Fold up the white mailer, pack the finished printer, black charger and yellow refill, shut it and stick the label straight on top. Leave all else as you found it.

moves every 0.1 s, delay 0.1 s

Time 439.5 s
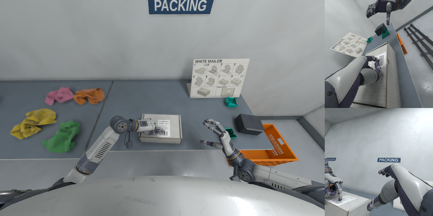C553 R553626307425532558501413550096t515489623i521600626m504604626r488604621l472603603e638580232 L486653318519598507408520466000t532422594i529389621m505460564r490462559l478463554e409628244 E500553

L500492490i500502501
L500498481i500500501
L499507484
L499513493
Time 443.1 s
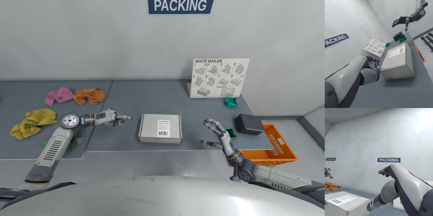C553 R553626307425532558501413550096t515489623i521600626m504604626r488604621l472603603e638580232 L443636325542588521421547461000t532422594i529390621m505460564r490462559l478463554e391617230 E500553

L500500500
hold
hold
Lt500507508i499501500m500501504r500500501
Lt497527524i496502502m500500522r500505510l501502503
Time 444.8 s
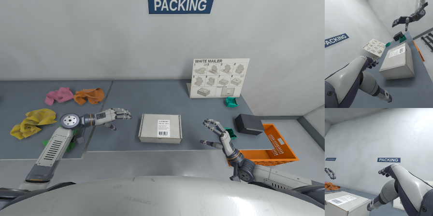C553 R553626307425532558501413550096t515489623i521600626m504604626r488604621l472603603e638580232 L443636325542588521421547461096t535503625i522387621m504389625r487392621l472395602e391617230 E500553

Lt538411460i504473480m500462482r496474487l492490493
Lt497417454r496470479l490486487
Lt479446468m500483487l493489489
Lt485479487i501494494r499492493l496493492
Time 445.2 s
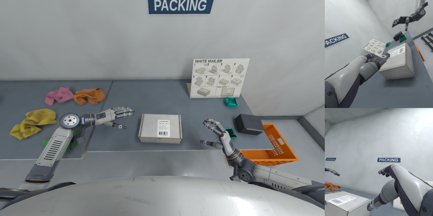C553 R553626307425532558501413550096t515489623i521600626m504604626r488604621l472603603e638580232 L443636325542588521421547461032t566404578i526361602m504352607r483359601l462382591e391617230 E500553

Lt493497501i501500500m500506505r500502502
Lt495508510i502512510m500548521r501524516l500507505
Lt487513515i503518515m501597501r504577515l506545518
Lt479518515i502523516m501597459r507600476l515579496
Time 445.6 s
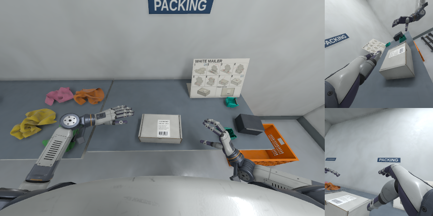C553 R553626307425532558501413550096t515489623i521600626m504604626r488604621l472603603e638580232 L443636325542588521421547461006t555406586i528369609m504400626r484387618l462391597e391617230 E500553

Lt479515509m501561442r506576443l516573463
Lt485507502r503530444l517537450
Lt494503499i500508504m500502486l507506471
Lt499503501m500500493l500500492
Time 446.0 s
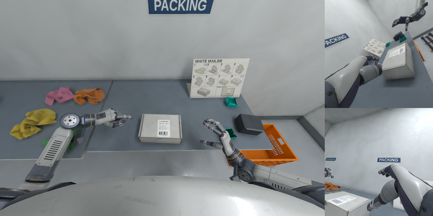C553 R553626307425532558501413550096t515489623i521600626m504604626r488604621l472603603e638580232 L443636325542588521421547461000t533418593i529386619m505461569r490462561l478463558e391617230 E500553

L503500500500500501500m500499495r500500498l500500498
L518502502498501505500t500503501
L536503504496503509500t499501500r500500499
L547507506495503512500l500500498
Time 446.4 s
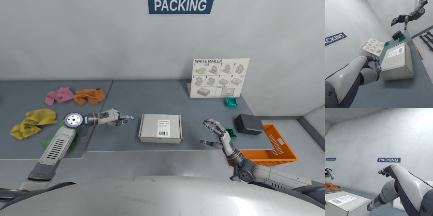C553 R553626307425532558501413550096t515489623i521600626m504604626r488604621l472603603e638580232 L450637326537591517417541461000t534422594i529390621m505460564r490462559l478463556e391617234 E500553

L551510506495503512500
L547513504496503510500
L540514503497503508500e523513525
L533515502497503505500
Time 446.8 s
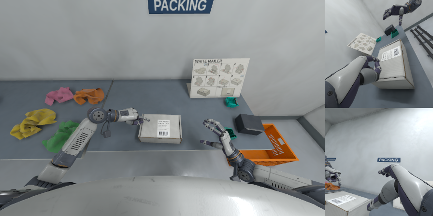C553 R553626307425532558501413550096t515489623i521600626m504604626r488604621l472603603e638580232 L471643328522597509410524463000t533422594i529390621m505460564r490462559l478463554e398621248 E500553

L529516502498502504500
L525518501499502503500
L522520501500502503500
L514520500
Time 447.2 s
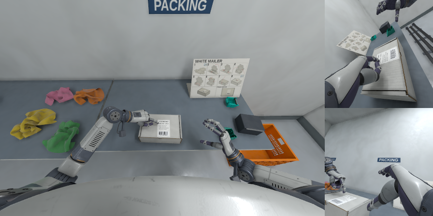C553 R553626307425532558501413550096t515489623i521600626m504604626r488604621l472603603e638580232 L480650329518598507408519465000t533422594i529390621m505460564r490462559l478463554e405625253 E500553

L505518500500500500500
L500512500
hold
Li499503501
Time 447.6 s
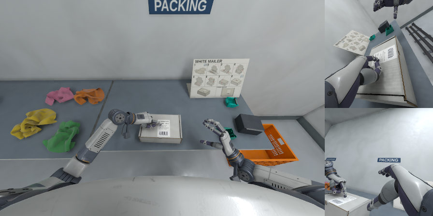C553 R553626308425532558501413550096t515489623i521600626m504604626r488604621l472603603e638580233 L481653329520598508409522466000t533422594i529387620m505460564r490462559l478463554e407626252 E500553

L501505500i499504502
L500497500i499505502
L500490502
L500491513i500504501
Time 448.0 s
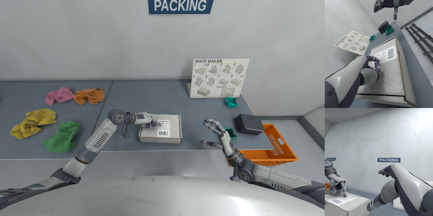C553 R553626307425532558501413550096t515489623i521600626m504604626r488604621l472603603e638580232 L481651330519598507408520465000t533422594i528392622m505460564r490462559l478463554e406625253 E500553

L501497522i500501500
L500508518i500499500
L500514507i500498499
L500511500
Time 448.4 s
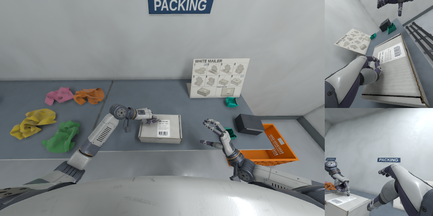C553 R553626307425532558501413550096t515489623i521600626m504604626r488604621l472603603e638580232 L481653336519598507408521466000t533422594i529389621m505460564r490462559l478463554e409625258 E500553

hold
hold
L501505500i500502501
L501498500i500501501
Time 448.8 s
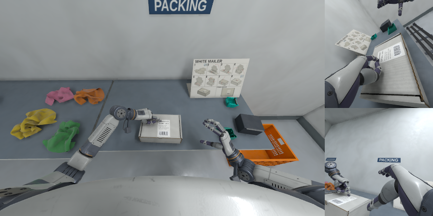C553 R553626307425532558501413550096t515489623i521600626m504604626r488604621l472603603e638580232 L481653336520598508409522466000t533422594i529388620m505460564r490462559l478463554e408625257 E500553

L503491499e503500505
L512491499i499502502e509503506
L520497499
L516508499i500501500
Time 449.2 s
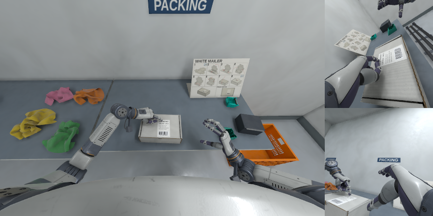C553 R553626307425532558501413550096t515489623i521600626m504604626r488604621l472603603e638580232 L485651335518598507408520465000t533422594i528390622m505460564r490462559l478463554e411626259 E500553

L507514499
L500512499i501499499
Li500501501
Li500502501
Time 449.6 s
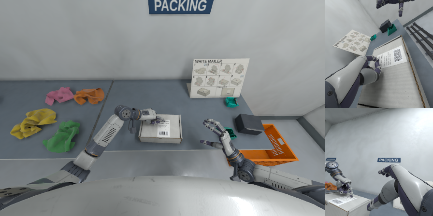C553 R553626308425532558501413550096t515489623i521600626m504604626r488604621l472603603e638580233 L487653335520598508409522465000t533422594i529387620m505460564r490462559l478463554e413627259 E500553

L502505500
L501497500i500505502
L503490500
L511492500i501504502
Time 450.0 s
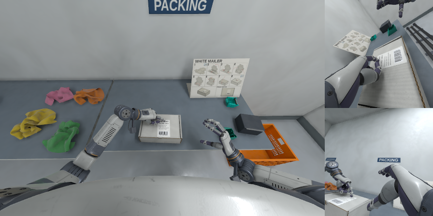C553 R553626307425532558501413550096t515489623i521600626m504604626r488604621l472603603e638580232 L488651335519598507408520465000t533422594i529391621m505460564r490462559l478463554e412626259 E500553

L519498500i500501500
L516508499i500499500
L506514500i500498499
L500512500
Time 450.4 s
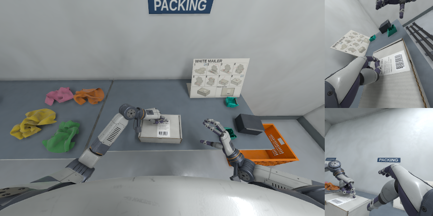C553 R553626307425532558501413550096t515489623i521600626m504604626r488604621l472603603e638580232 L493652335519598507408520465000t533422594i529390621m505460564r490462559l478463554e416628261 E500553

hold
hold
hold
hold
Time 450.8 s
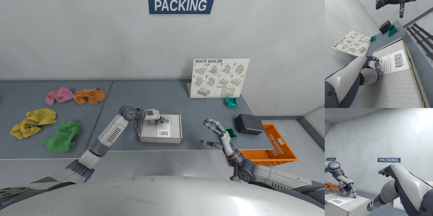C553 R553626308425532558501413550096t515489623i521600626m504604626r488604621l472603603e638580232 L493653335520598508409522466000t533422594i530388620m505460564r490462559l478463554e416628260 E500553

L501497500i499503502
L500487500
L497478500i499504502
L490474499500500501500i500501500
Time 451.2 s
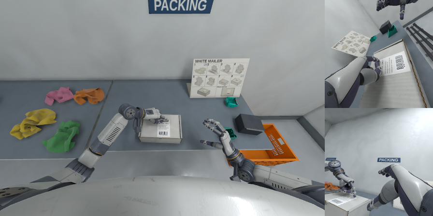C553 R553626307425532558502413550096t515489623i521600626m504604626r488604621l472603603e638580232 L492647335519598507408520465000t533422594i528391622m505460564r490462559l478463554e415627261 E500553

L475476496501499498500e483494494
L460480494501498496500i500499499e474493483
L453485493501498496500
L451488493502498495500i500499500
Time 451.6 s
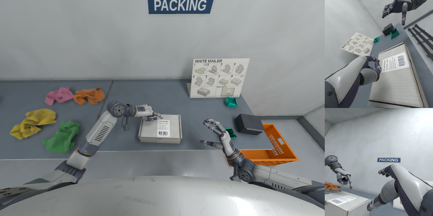C553 R553626307425532558501413550096t515489623i521600626m504604626r488604621l472603603e638580232 L476639332523597510410525464000t533422594i529391621m505460564r490462559l478463554e405624256 E500553

L452492492502498494500
L452493491503497493500
L452495490504497491500e479490462
L453497489504497490500e486492461
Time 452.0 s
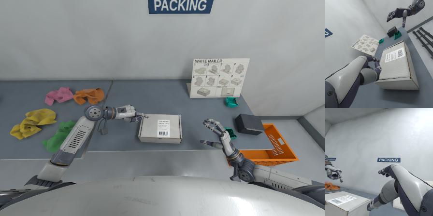C553 R553626307425532558501413550096t515489623i521600626m504604626r488604621l472603603e638580232 L459636329532594515415535462000t533422594i529390621m505460564r490462559l478463554e393619242 E500553

L456500490504496491500e491494464
L462501491503496492500
L478502494502498495500
L492501498
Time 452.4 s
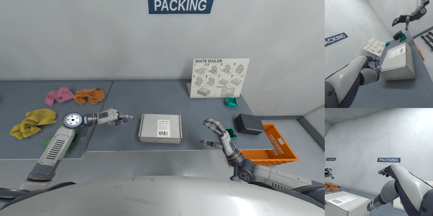C553 R553626307425532558501413550096t515489623i521600626m504604626r488604621l472603603e638580232 L444636325542588521421547460000t533422594i529390621m505460564r490462559l478463554e391617229 E500553

hold
hold
hold
L518502497498502505500
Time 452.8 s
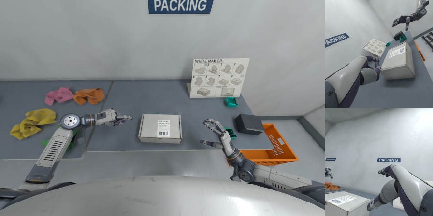C553 R553626307425532558501413550096t515489623i521600626m504604626r488604621l472603603e638580232 L444636325542588521421547460000t533422594i529390621m505460564r490462559l478463554e391617229 E500553

L536504493495503510500
L548507492494504512500
L550510493495504512500
L545512495496504510500e518513523
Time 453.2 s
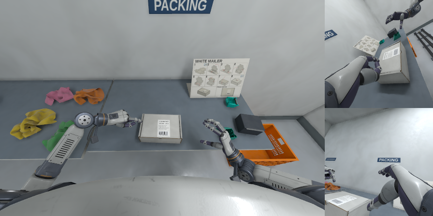C553 R553626307425532558501413550096t515489623i521600626m504604626r488604621l472603603e638580232 L461639322528595512413531462000t533422594i529390621m505460564r490462559l478463554e392618238 E500553

L538514497497503507500
L532516498498502505500
L528517498498502504500
L525518499499502503500
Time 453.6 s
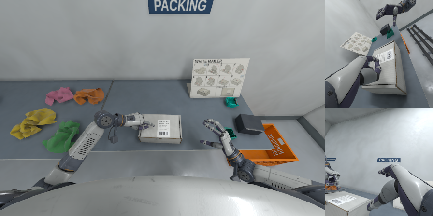C553 R553626307425532558501413550096t515489623i521600626m504604626r488604621l472603603e638580232 L475646321520598508409521464000t533422594i529390621m505460564r490462559l478463554e400623245 E500553

L522519500499502502500
L514520500500501501500
L505518500
L500512499
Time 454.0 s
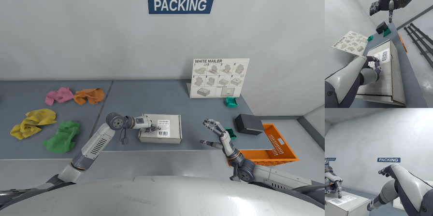C553 R553626307425532558501413550096t515489623i521600626m504604626r488604621l472603603e638580232 L481653322519598507408521466000t533422594i529388621m505460564r490462559l478463554e405626246 E500553

L499506499
L500498500i500503501
L500490497i500504501
L499491485i500504501
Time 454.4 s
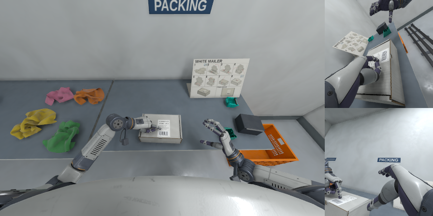C553 R553626307425532558501413550096t515489623i521600626m504604626r488604621l472603603e638580232 L481652321519598507408520466000t533422594i529390621m505460564r490462559l478463554e404625245 E500553

L498498474i500501500
L499508477i500499500e498500479
L500514491
L500512500
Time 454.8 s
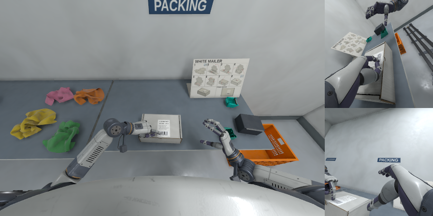C553 R553626308425532558501413550096t515489623i521600626m504604626r488604621l472603603e638580233 L481653314519598507408520466000t533422594i528389621m505460564r490462559l478463554e403625239 E500553

L500506501499500501500
L500498501i500502501
L504490500
L523491500i500502501
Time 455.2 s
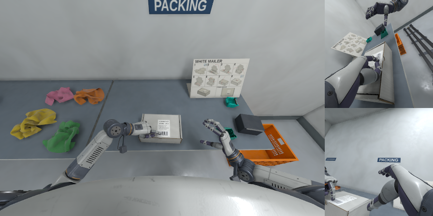C553 R553626307425532558501413550096t515489623i521600626m504604626r488604621l472603603e638580232 L481652313519598507408520465000t533422594i529390621m505460564r490462559l478463554e403625239 E500553

L540497499
L533508499
L513514500i500499500
L501511500
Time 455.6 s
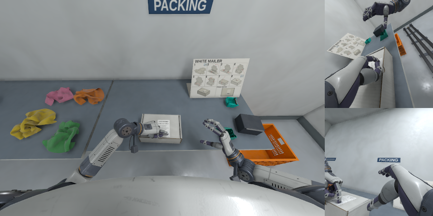C553 R553626307425532558502413550096t515489623i521600626m504604626r488604621l472603603e637580232 L492653313518598507408520465000t533422594i529390621m505460564r490462559l478463554e411629242 E500553

L498507499
L500498500
L501490503i500504501
L501491515e507502516
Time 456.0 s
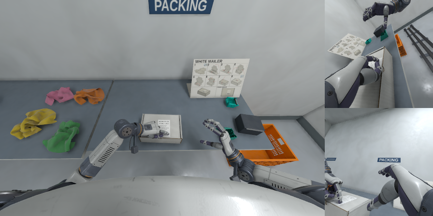C553 R553626307425532558502413550096t515489623i521600626m504604626r488604621l472603603e638580232 L492651314518598507408520465000t533422594i529390622m505460564r490462559l478463554e411629243 E500553

L500497525i500501500e510502521
L500507521
L500514509
L500512501
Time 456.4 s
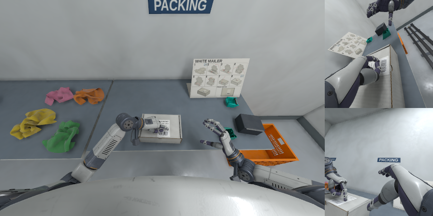C553 R553626307425532558501413550096t515489623i521600626m504604626r488604621l472603603e638580232 L493653321519598507408520466000t533422594i530389621m505460564r490462559l478463554e414629248 E500553

L499507499
L500498499
L501490503
L501491515i500503501
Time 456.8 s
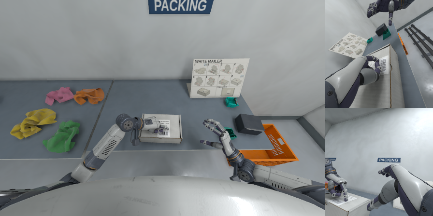C553 R553626307425532558501413550096t515489623i521600626m504604626r488604621l472603603e638580232 L493652321519598507408520465000t533422594i529390621m505460564r490462559l478463554e413629249 E500553

L501497524i500501500
L500508519
L500514507i500499500
L500511501
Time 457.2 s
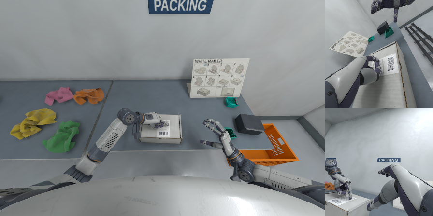C553 R553626307425532558501413550096t515489623i521600626m504604626r488604621l472603603e638580232 L493653328519598507408520466000t533422594i530390621m505460564r490462559l478463554e415629254 E500553

Li499501501
hold
L501507500
Li499503502
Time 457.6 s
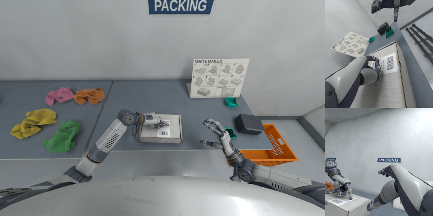C553 R553626308425532558501413550096t515489623i521600626m504604626r488604621l472603603e638580232 L493653328520598507409522466000t533422594i529388620m505460564r490462559l478463554e415629254 E500553

hold
Li499504502
L501501500
L501492500
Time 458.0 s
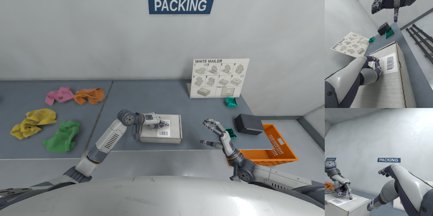C553 R553626308425532558501413550096t515489623i521600626m504604626r488604621l472603603e638580232 L493653328520598507409522466000t533422594i529389621m505460564r490462559l478463554e415629254 E500553

L498482500i499504501
L492475500500500501500i500502500
L480475499501499499500i500499499e488494499
L465479498501498497500i501497499e478492488
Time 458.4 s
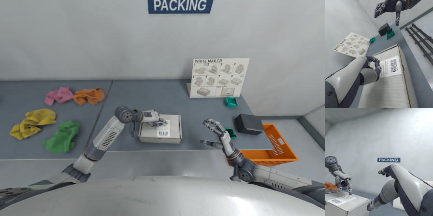C553 R553626307425532558501413550096t515489623i521600626m504604626r488604621l472603603e638580232 L487643328520598508409521465000t533422594i528392622m505460564r490462559l478463554e412627255 E500553

L454484497501498496500e469489481
L450486497502498495500e466487477
L451488497502498494500e469486474
L452490498503497493500e473486473
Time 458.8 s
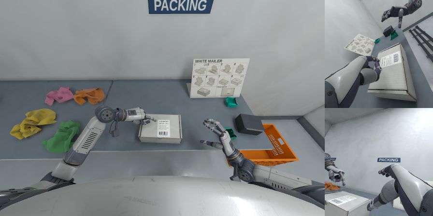C553 R553626307425532558501413550096t515489623i521600626m504604626r488604621l472603603e638580232 L470638326526596511412528463000t533422594i529390621m505460564r490462559l478463554e399622246 E500553

L450491498503497492500e477486471
L450493498504497492500e482488471
L452495498504497491500e488491473
L457497499504497491500e494495476
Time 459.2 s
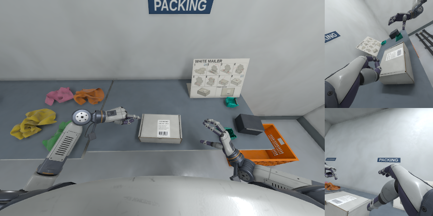C553 R553626307425532558501413550096t515489623i521600626m504604626r488604621l472603603e638580232 L450634326537591518417541461000t533422594i529390621m505460564r490462559l478463554e392617234 E500553

L468498500503497493500
L485500500
hold
hold
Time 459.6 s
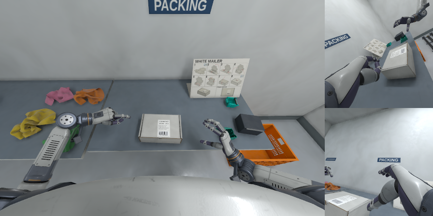C553 R553626307425532558501413550096t515489623i521600626m504604626r488604621l472603603e638580232 L441634326542588521421547460000t533422594i529390621m505460564r490462559l478463554e391617229 E500553

hold
hold
Lt500507508i499501500m500501504r500500501
Lt497529525i496502502m500499526r500504511l501502503
Lt491557532i494504503m499474553r499491545l501502527
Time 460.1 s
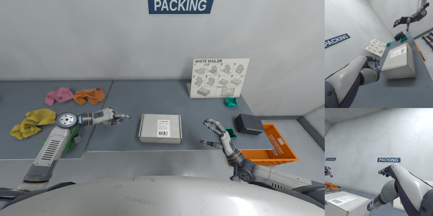C553 R553626307425532558501413550096t515489623i521600626m504604626r488604621l472603603e638580232 L441634326542588521421547460000t533425598i528390621m505461566r490463559l478463554e391617230 E500553

Lt484578521i493506503m499441555r496454561l498479550
Lt487559507i496503501m499443535r498430548l493440546
Lt490538497i498501500m500462510r498438519l492436524
Lt495517496m500481500l497454499
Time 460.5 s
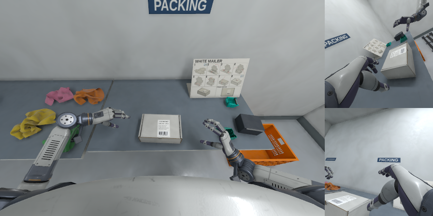C553 R553626307425532558501413550096t515489623i521600626m504604626r488604621l472603603e638580232 L441634326542588521421547460084t519500626i521395624m504408626r487413624l474428610e391617230 E500553

Lm500489499r500489498l500482494
Ll501492496
hold
hold
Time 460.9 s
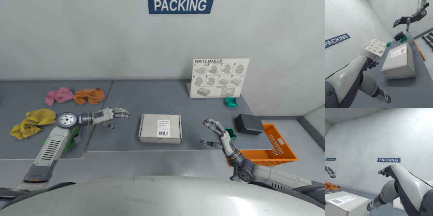C553 R553626307425532558501413550096t515489623i521600626m504604626r488604621l472603603e638580232 L441634326542588521421547460096t515512623i521394624m504394625r487393621l472398603e391617230 E500553

hold
hold
hold
hold
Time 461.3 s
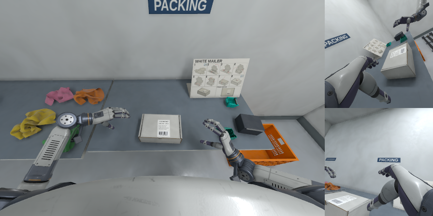C553 R553626307425532558501413550096t515489623i521600626m504604626r488604621l472603603e638580232 L441634325542588521421547460096t515512623i521394624m504394625r487393621l472396602e391617230 E500553

hold
hold
hold
hold
